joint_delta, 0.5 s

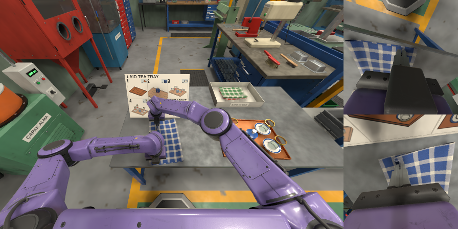R joints 91 -15 56 44 93 71 30, 581 98 830, 13 6 -99, 9 -100 -5, 3. L joints 60 40 94 126 -82 -110 -55, 337 77 830, 0 0 -100, -8 100 0, 2. Torso joints 751. Base. Head 0 50. Camera 127 0 1462, 64 0 -77, 0 -100 0

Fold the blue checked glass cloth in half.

R485493508481503488481502 L493508496499486510504498 B500500500
